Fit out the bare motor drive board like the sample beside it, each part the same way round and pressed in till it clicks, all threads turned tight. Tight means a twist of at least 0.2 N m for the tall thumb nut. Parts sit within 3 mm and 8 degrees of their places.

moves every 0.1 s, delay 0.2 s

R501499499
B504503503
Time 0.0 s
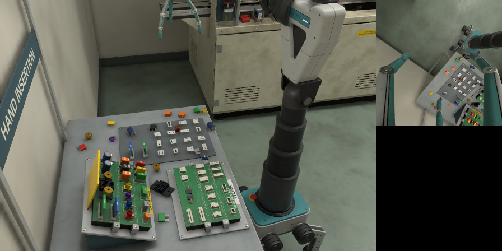C538 R486640594500600500531500405175t500404700i583548700m417548700e545573661

B514510510
B527519519
B537527527
B543532531
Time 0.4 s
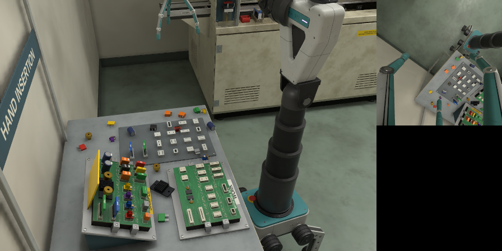C538 R483640590500600499533499406175t500404700i583548700m417548700e541573657

B545533532
R503497497 B541529529
B532522523
B519512515
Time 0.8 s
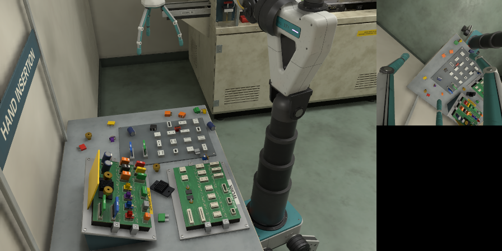C538 R467640562501600500541500409175t500404700i583548700m417548700e518571633

hold
hold
hold
hold
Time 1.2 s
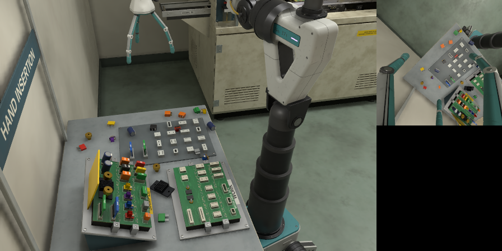C538 R459640546500600500545500411175t500404700i583548700m417548700e507575622

hold
hold
hold
hold
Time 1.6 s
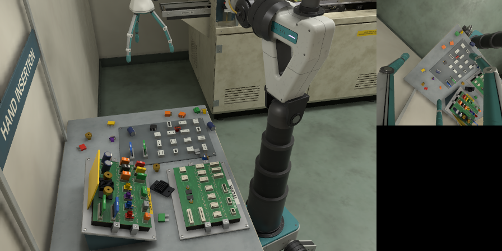C538 R459641548501600500545499411175t500404700i583548700m417548700e507574622

hold
hold
hold
hold
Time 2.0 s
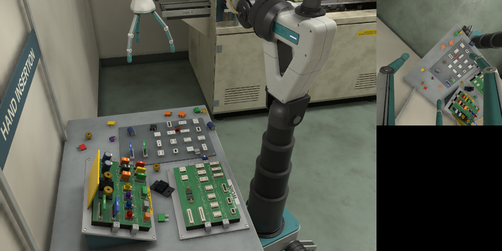C538 R459640547500600500545500411175t500404700i583548700m417548700e507573621

hold
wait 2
R501500500500499500500
R501501500499497500500
R500502502499494500500e502510505
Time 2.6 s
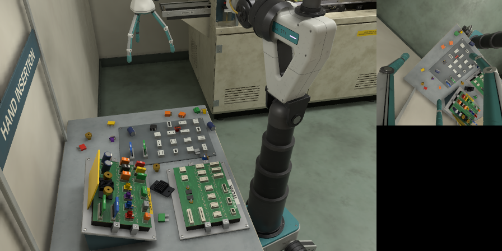C538 R459640548500600500545500411175t500404700i583548700m417548700e507573622

R499504503498492500500
R498505504498489500500e503512506
R498508504498487500500e503515507
R497509504497484500500e504515507
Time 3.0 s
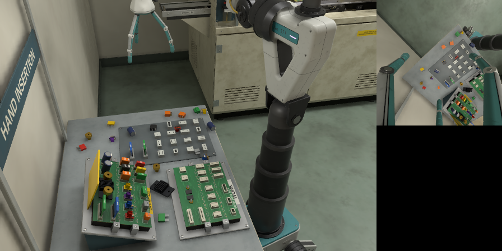C538 R459641548501600499549499413175t500404700i583548700m417548700e508575623

R497511504497482500500e503520508
R497512504496479500500e503523508
R497515504496476500500e502526508
R496517503495473501500e502528508
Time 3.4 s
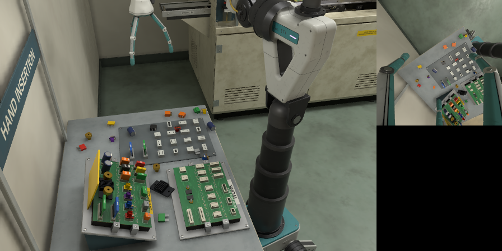C538 R458644550501600496563496422175t500404700i583548700m417548700e509578624

R496519502495471501500e501528507
R496520500494469502500e500531506
R495522497494467502500
R495524494493464503500
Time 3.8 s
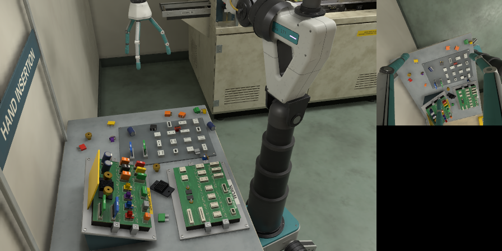C538 R456650551503600491582492443175t500404700i583548700m417548700e509585626

R495526491493462503500e496532502
R495527488492459504500e494530499
R496527485492457505500
R495528482492455506500
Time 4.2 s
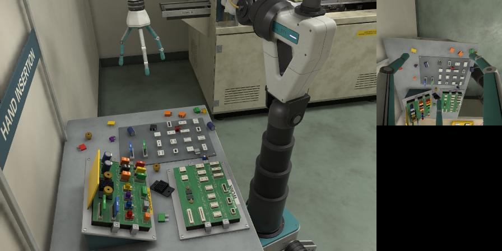C538 R455657550505599486596491473175t500404700i583548700m417548700e508595628

R496528479492454507500e489527494
R497528476492452508500e488521492
R497527473492451509500e487517490
R498527470491449510500e485518488
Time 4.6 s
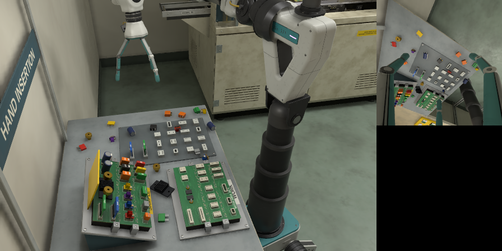C538 R453666545508598480598496521175t500404700i583548700m417548700e505608626

R499526468491448510500e483518486
R499525466492447511500e482519484
R499523465492447512500e480518481
R500522464492447512500e479516479
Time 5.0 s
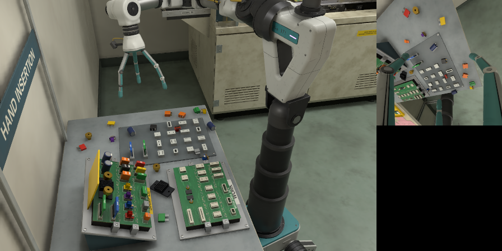C538 R452676536512596476567510573175t500404700i583548700m417548700e500615621

R500520463493447512500e479513479
R500518464493447512500e478508478
R500516464494448512500e478507477
R501515465495449512500e478503477
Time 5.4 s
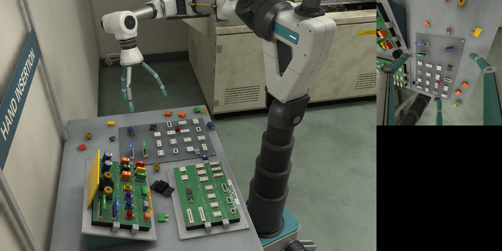C538 R452684524515596475514523596175t500404700i583548700m417548700e493620614

R501514467495450512500e479501477
R500512469496451512500e480499477
R500510471496453512500e482499478
R500509473497455511500e482496478
